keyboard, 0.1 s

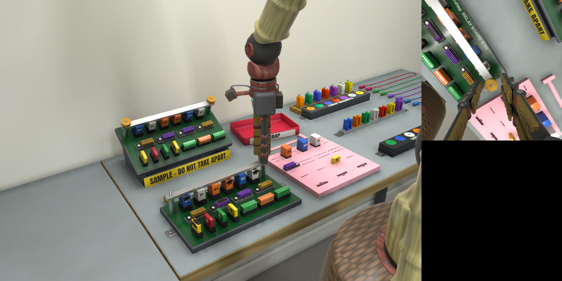R 110 493 875, 0 100 -1, 2 1 100, 38. Base. Camera 589, -3 46 89, 100 6 0

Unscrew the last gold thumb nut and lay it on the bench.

> e12
